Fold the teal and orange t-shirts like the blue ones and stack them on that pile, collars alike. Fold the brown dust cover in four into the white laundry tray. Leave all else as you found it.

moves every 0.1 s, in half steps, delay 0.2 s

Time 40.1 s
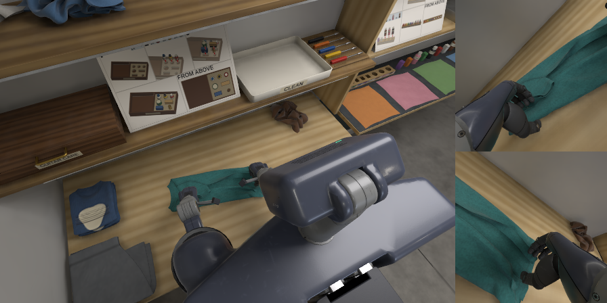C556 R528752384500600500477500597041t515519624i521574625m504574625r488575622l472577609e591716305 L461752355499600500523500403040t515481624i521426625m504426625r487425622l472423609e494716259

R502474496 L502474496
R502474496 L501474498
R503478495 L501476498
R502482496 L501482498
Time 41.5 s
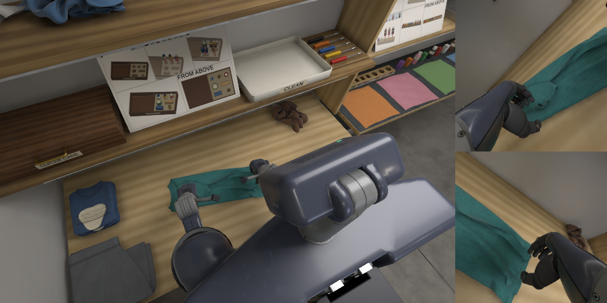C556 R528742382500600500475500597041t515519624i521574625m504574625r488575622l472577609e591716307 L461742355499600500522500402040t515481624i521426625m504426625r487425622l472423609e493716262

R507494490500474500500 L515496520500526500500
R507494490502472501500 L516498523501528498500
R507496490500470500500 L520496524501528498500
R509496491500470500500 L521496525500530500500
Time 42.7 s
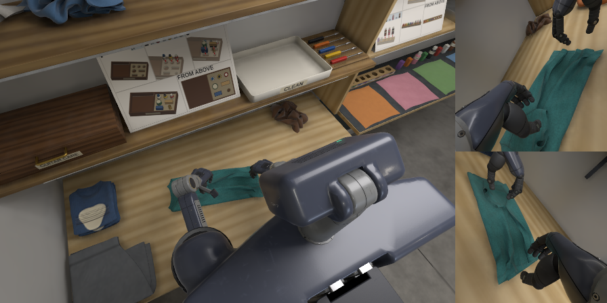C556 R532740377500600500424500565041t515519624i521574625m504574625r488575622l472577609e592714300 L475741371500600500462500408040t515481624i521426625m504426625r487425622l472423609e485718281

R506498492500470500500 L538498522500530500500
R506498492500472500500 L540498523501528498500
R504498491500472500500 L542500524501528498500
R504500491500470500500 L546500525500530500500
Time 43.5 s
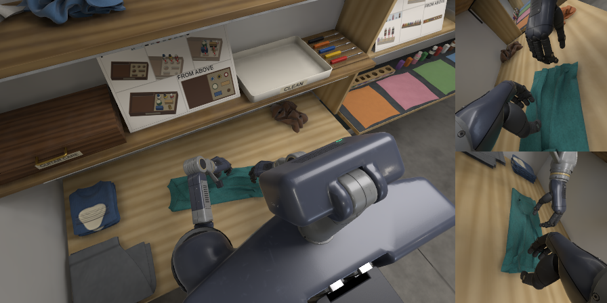C556 R534740374501600500403500525041t515519624i521574625m504574625r488575622l472577609e588716305 L493741382500600500425500434040t515481624i521426625m504426625r487425622l472423609e481715296

R501506489500472500500 L561506530502528501500
R499510488500470500500 L564506529500530500500
R496514489500470500500 L562508528501530498500
R494516489500472500500 L560512528501528498500
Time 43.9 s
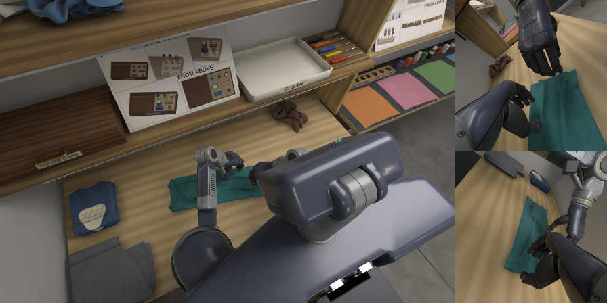C556 R534740372500600501400500505041t515519624i521574625m504574625r488575622l472577609e587717309 L504742388500600500414500449040t515481624i521426625m504426625r487425622l472423609e481711306

R493520490500476500500 L555518523502522501500
R493526492500482500500 L548524520502516501500
R493534492 L537528515501512498500
R494534495500498500500 L526524510501508498500
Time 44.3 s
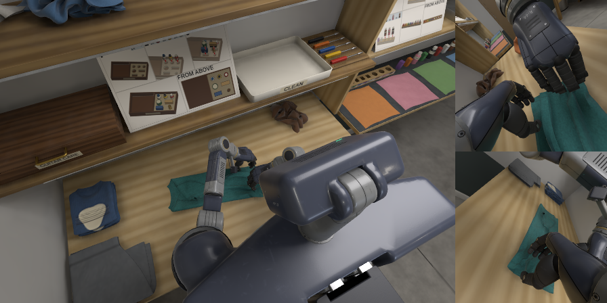C556 R533744370500600501401500483041t515519624i521574625m504574625r488575622l472577609e585717312 L518745395500600499405500469040t515481624i521426625m504426625r487425622l472423609e483705317

R495522496 L512514503
hold
hold
hold
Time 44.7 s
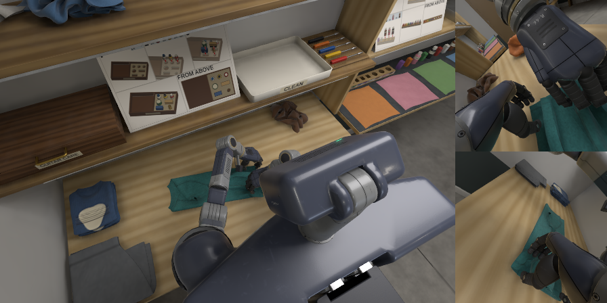C556 R532751369500600500403500477041t515519624i521574625m504574625r488575622l472577609e586717311 L525751399500600499403500477040t515481624i521426625m504426625r487425622l472423609e485702321

L501498498
hold
R499498497
hold
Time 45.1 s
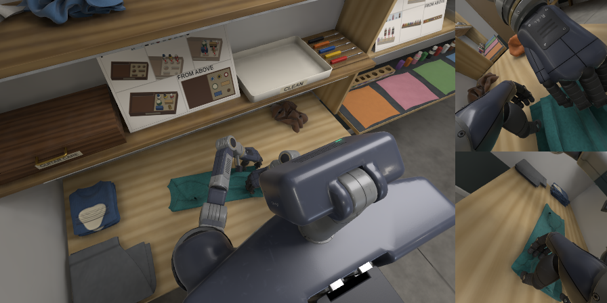C556 R532751369500600501403500477041t515519624i521574625m504574625r488575622l472577609e586717311 L525751399500600500403500477040t515481624i521426625m504426625r487425622l472423609e485702321

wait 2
R498504499 L499502497
R498508499 L499506497
R499512497 L499512497
R499516497 L497516497
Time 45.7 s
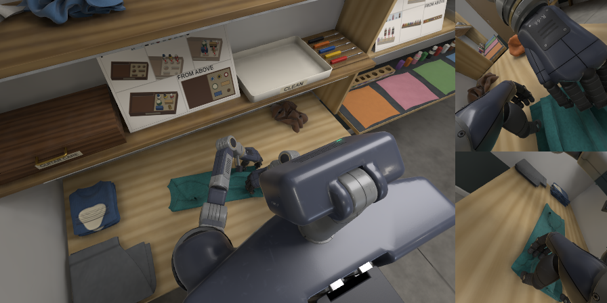C556 R532752369500600500403500477041t515519624i521574625m504574625r488575622l472577609e586717311 L525751399500600500403500477040t515481624i521426625m504426625r487425622l472423609e485702321

R499518497 L497518497
R498516499497498501500 L497518497
R498514499 L499514497
R500510500500500500500 L498508499
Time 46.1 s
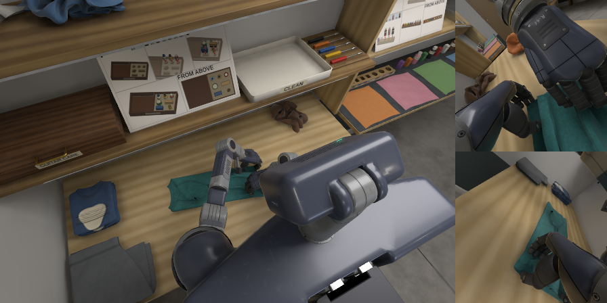C556 R531755369500600500403500477041t515519624i521574625m504574625r488575622l472577609e586717310 L525755399500600500403500477040t515481624i521426625m504426625r487425622l472423609e486703321

L499504497
hold
L499500497i500500501
hold
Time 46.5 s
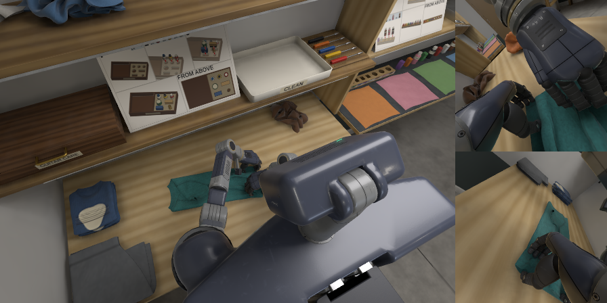C556 R531757369500600499403500477041t515519624i521574625m504574625r488575622l472577609e586717311 L524757399500600500403500476040t515481624i521426625m504426625r487425622l472423609e486703321

hold
R499502497 L499502497
Lt501500500
L501504498
R501502498
hold
L499504497m501500500
Rm499500500 Li500499499
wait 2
Ri500501500m500501501
